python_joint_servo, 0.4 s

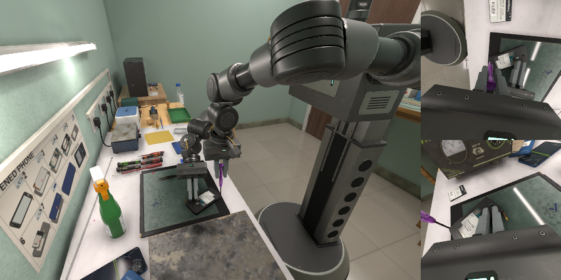R joints 66 -6 -113 35 -7 34 -113, 618 155 29, 5 86 -51, 100 -5 0, 8. L joints 99 17 -119 97 -63 5 79, 521 154 117, 0 0 -100, 100 0 0, 16. Torso joints 739. Camera 636 651 521, -14 -87 -48, -99 16 0
right.servo_j([1.148, -0.110, -1.965, 0.617, -0.117, 0.596, -1.965])
right.gripper.move(0.008)
left.servo_j([1.723, 0.302, -2.082, 1.697, -1.092, 0.093, 1.383])
left.gripper.move(0.016)
torso.move(0.739)

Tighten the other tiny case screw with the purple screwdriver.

right.servo_j([1.148, -0.115, -1.969, 0.607, -0.122, 0.599, -1.963])
right.gripper.move(0.009)
left.servo_j([1.789, 0.253, -2.212, 1.704, -0.966, 0.133, 0.565])
left.gripper.move(0.000)
torso.move(0.738)
